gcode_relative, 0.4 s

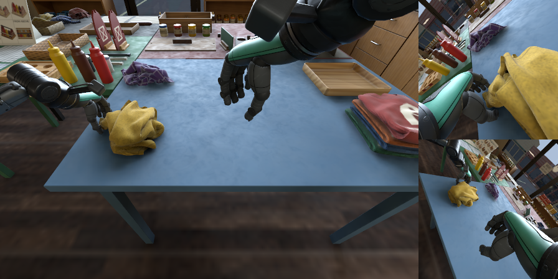R 472 -55 195, 6 4 -100, 82 57 7, 36, tips 15 21 124, 21 73 125, 4 72 126, -12 73 121, -28 74 109. L 640 337 15, 3 0 -100, -100 -8 -3, 59, tips 15 -11 125, 21 -85 125, 4 -85 125, -13 -87 122, -28 -89 109. Base. Head 0 30. Camera 205 0 378, 70 0 -71, 0 -100 0

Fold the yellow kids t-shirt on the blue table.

T1 G91 G1 X0.0 Y0.0 Z0.0 A0.0 B0.0 C0.0 S35.9
T2 G91 G1 X0.1 Y0.0 Z-0.3 A0.0 B0.0 C0.0 S61.9
T2 M100 (thumb) 0.5 -7.1 -0.2
T2 M100 (index) 0.1 3.3 0.0
T2 M100 (middle) 0.0 1.1 0.0
T2 M100 (ring) 0.0 3.8 0.0
T2 M100 (little) -0.1 3.8 -0.1
